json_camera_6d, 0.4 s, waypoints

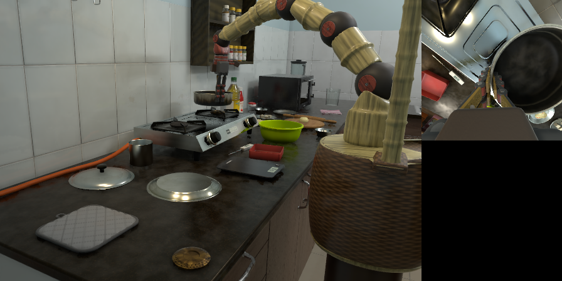R 41 -205 1682, -4 96 29, -30 -29 91, 3. Base. Camera 425, 2 -97 -25
{"arm": {"position": [0.041, -0.205, 1.682], "rotation": [-0.953, 0.048, -0.300, -0.301, -0.286, 0.910], "gripper": 0.003}, "base": [0.000, 0.000, 0.000]}

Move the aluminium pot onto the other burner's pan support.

{"arm": {"position": [0.073, -0.199, 1.753], "rotation": [-0.953, 0.051, -0.298, -0.299, -0.305, 0.904], "gripper": 0.000}, "base": [0.000, 0.000, 0.000]}
